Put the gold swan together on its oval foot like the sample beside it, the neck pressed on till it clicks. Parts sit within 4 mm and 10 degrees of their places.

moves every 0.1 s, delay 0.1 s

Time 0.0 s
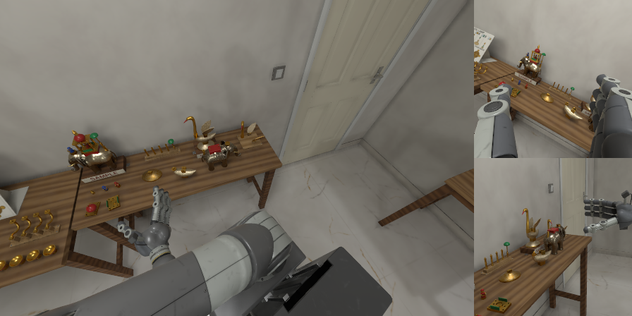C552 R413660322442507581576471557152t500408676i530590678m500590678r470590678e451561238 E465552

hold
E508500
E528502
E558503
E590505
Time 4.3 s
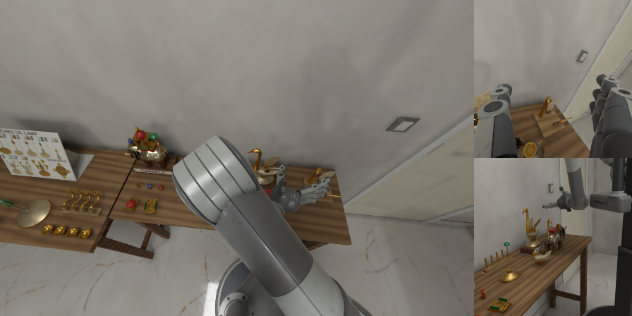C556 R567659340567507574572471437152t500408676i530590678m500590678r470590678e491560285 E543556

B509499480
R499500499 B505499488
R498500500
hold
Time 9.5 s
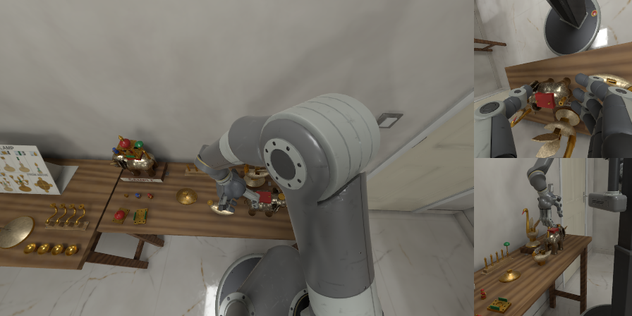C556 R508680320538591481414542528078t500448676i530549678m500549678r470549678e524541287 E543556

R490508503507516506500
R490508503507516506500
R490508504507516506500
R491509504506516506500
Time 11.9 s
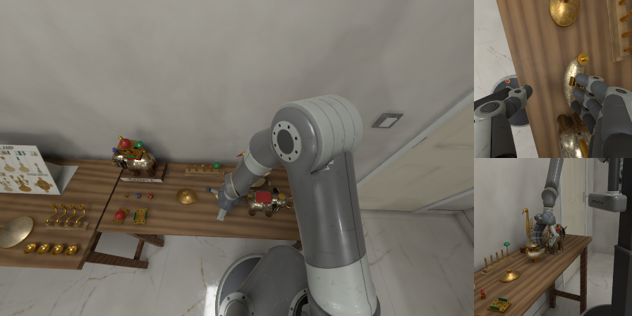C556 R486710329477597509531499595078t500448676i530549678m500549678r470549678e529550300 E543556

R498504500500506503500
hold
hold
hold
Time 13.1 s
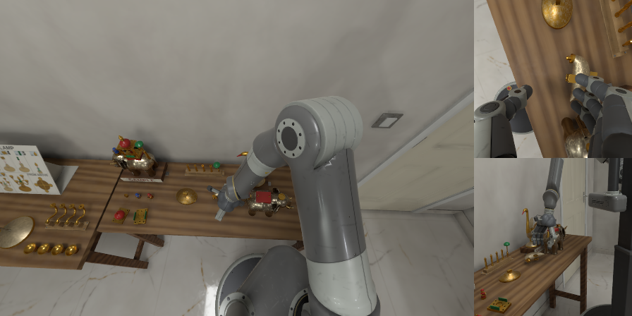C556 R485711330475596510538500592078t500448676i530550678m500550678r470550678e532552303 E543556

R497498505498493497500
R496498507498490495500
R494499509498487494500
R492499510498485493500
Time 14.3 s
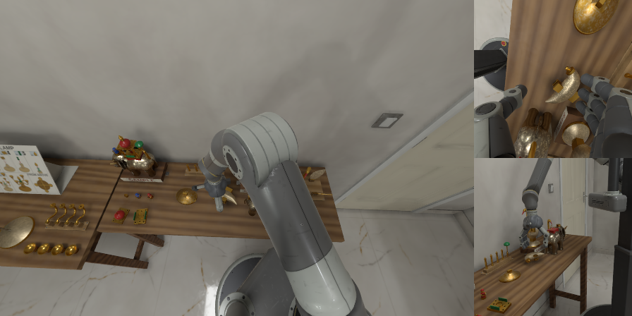C556 R478712341501600496478504597099t500438676i530560678m500560678r470560678e510559300 E543556

R494504507502485492500
R495504506502485493500
R496504505503484493500
R495505504503484493500
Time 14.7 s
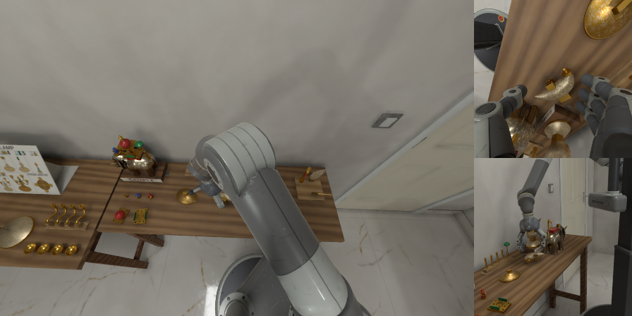C556 R476713344513599501456505589099t500438676i530560678m500560678r470560678e502564298 E543556

R495506503503485493500
R496505503504485494500
R498505502504486495500
R498504501504488496500
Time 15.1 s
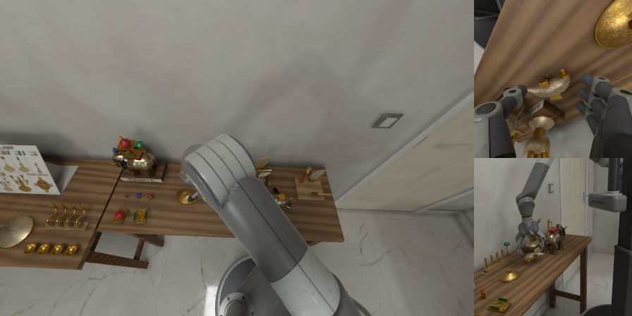C556 R474716346521597510436506577099t500438676i530560678m500560678r470560678e494567294 E543556

R498503501503492497500
R499502501502495498500
hold
hold
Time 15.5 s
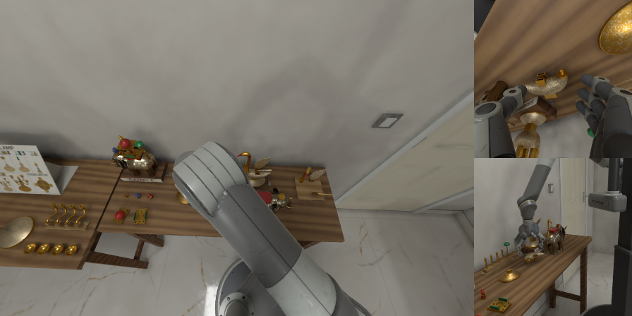C556 R474717346524596516428507569099t500438676i530560678m500560678r470560678e490569291 E543556

hold
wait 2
R501503500
R502508501
R504514502
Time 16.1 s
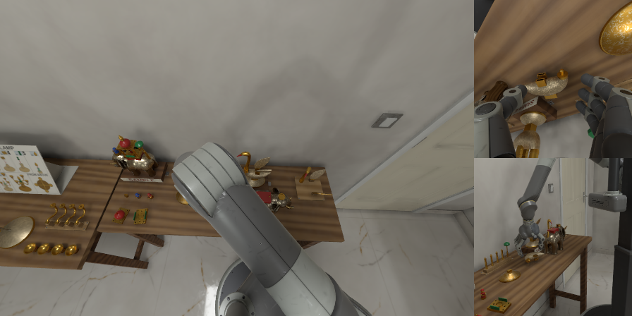C556 R474718347524596516428506569099t500438676i530560678m500560678r470560678e489569291 E543556

R505518503500500501500
R506521504
R507522504t500506500i500496500m500496500r500496500
R505519503t500507500i500495500m500495500r500495500
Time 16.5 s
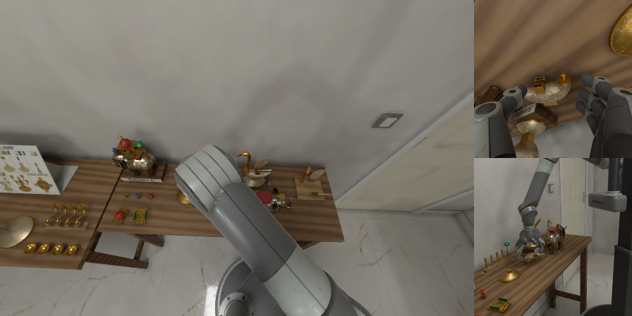C556 R476727348523596516428506569099t500438676i530560678m500560678r470560678e488575294 E543556

R504515502t500506500i500495500m500495500r500495500
R503511501t500502500i500495500m500495500r500495500
R502506501t500501500i500495500m500495500r500495500
R501503501i500495500m500495500r500495500
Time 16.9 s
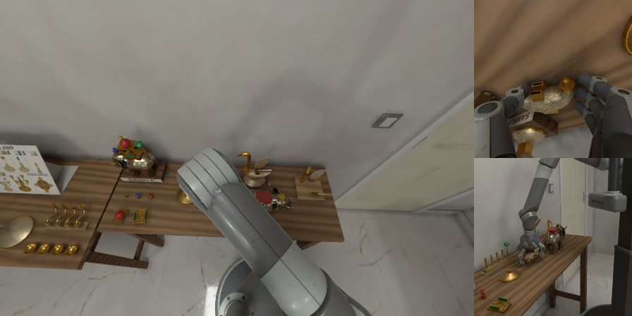C556 R478733349523596516428506569088t500443676i530554678m500554678r470554678e487580297 E543556

Rt500502500i500495500m500495500r500495500
Rt500504500i500495500m500495500r500495500
Rt500505500i500495500m500495500r500495500
Rt500505500i500495500m500499500r500495500
Rt500499500i500495500r500495500
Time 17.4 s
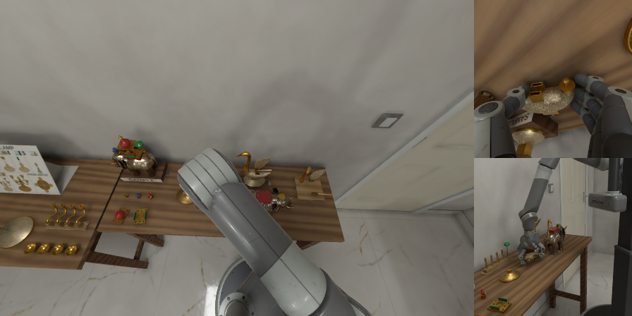C556 R478734349523596516428506569081t500445676i530548678m500549678r470548678e487581297 E543556

Ri500495500r500495500
Ri500495500r500495500
Ri500495500r500495500
Ri500499500r500495500
Rr500495500
Ri500501500r500495500
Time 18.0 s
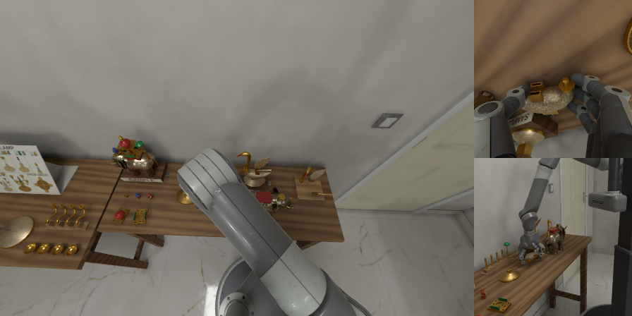C556 R478734349523596516428506569082t500444676i530542678m500549678r470540678e487581297 E543556

Rt500508500i500496500m500496500r500497500
Rt500524497i500487498m500488499r500491498
Rt500538492i500480496m500481497r500484496
Rt500539491i500478495m500479497r500482495
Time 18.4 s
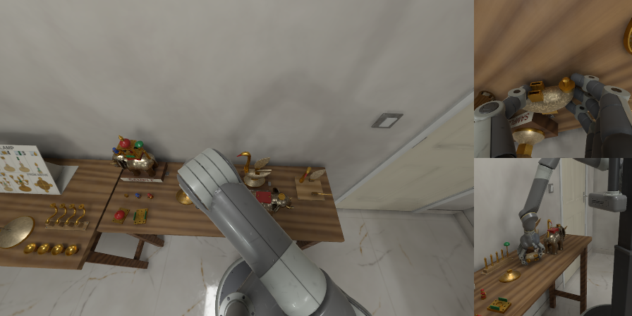C556 R478734349523596516428506569076t500448676i530541678m500548678r470536678e487581297 E543556

Rt500540490i500474494m500475496r500479495
Rm500474495
hold
R500500500
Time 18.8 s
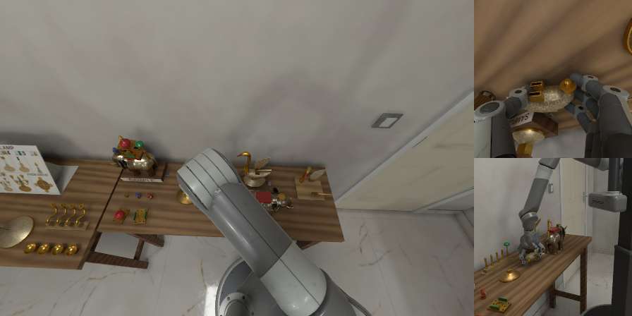C556 R478733349523596516428506569074t500450675i530539678m500547678r470534677e487581297 E543556

hold
R500497500
R500494500499500501500
R497489498498500501500
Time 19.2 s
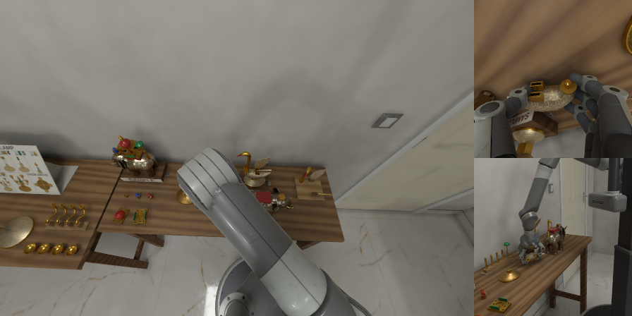C556 R478733349523596516428506569074t500450675i530538678m500548678r470534678e487580297 E543556

R493485495497502502500
R485483491494503504500
R479484488490504506500
R475487486487505507500
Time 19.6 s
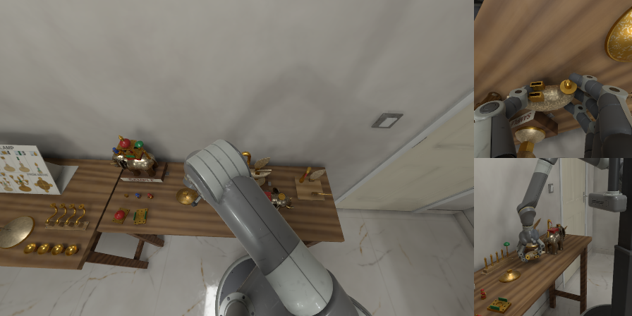C556 R473727346518598508430507571074t500450675i530538678m500548678r470534678e492576299 E543556

R472490485486506509500
R470491485486507510500
R471490487486506510500
R472490489485506511500
